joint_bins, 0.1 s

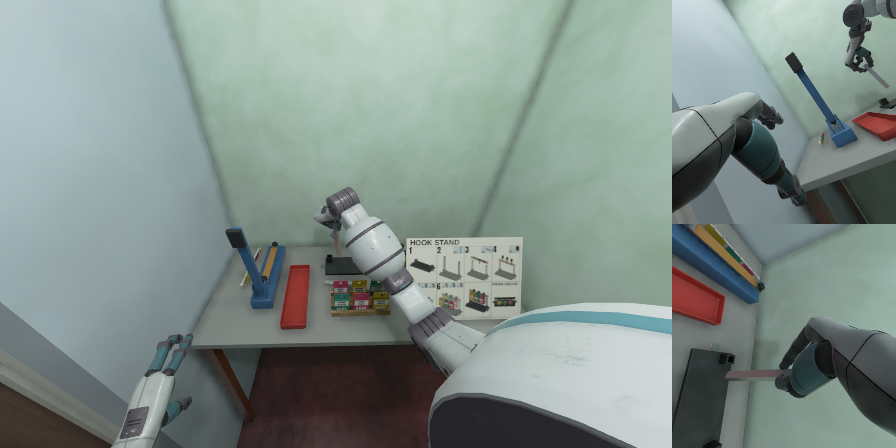R joints 35 29 0 100 14 -78 -33, 754 -493 224, 20 -57 -79, 93 37 -3, 1, tips 21 43 153, 24 74 155, 9 56 79. L joints -5 29 -17 127 1 -16 21, 538 100 147, 70 -33 -64, -58 27 -77, 119, tips 21 14 152, 30 -130 154, 6 -130 154. Torso joints 560. Base. Head -35 33. Camera 112 -51 741, 69 -48 -54, -57 -82 0

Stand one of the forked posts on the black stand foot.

125 131 126 130 134 134 118 0 128 128 128 128 128 128 128 128 128 128 128 128 128 128 128 128 255 128 128 128 128 128 128 128 128 128 128 128 128 128 128 128
